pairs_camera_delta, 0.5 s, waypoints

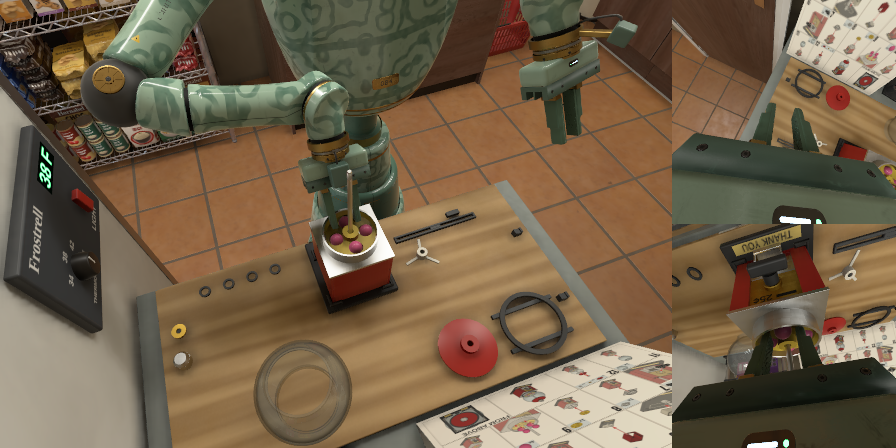R 16 -12 742, 20 87 46, 94 -30 14, 33. L 364 -146 649, 34 84 42, -84 47 -26, 24. Base. Camera 792, -4 -55 -84

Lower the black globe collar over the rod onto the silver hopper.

R: position x=-12 y=-47 z=-38 rotation rx=+0.1 ry=-1.0 rz=-0.6 grip=-2 | L: position x=+23 y=+109 z=+42 rotation rx=+1.1 ry=+2.0 rz=+4.6 grip=+3 | base forward=+0 left=+0 turn_left=+0.0
